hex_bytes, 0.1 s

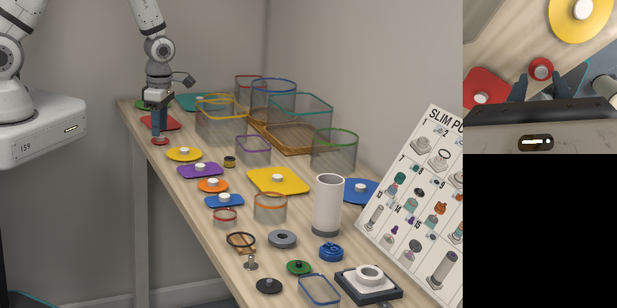R -174 630 1677, -1 100 -1, -26 -1 -97, 44. Base. Camera 671, 1 38 92, 100 -4 0

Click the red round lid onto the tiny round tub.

80A81082980A8088009AB800800800
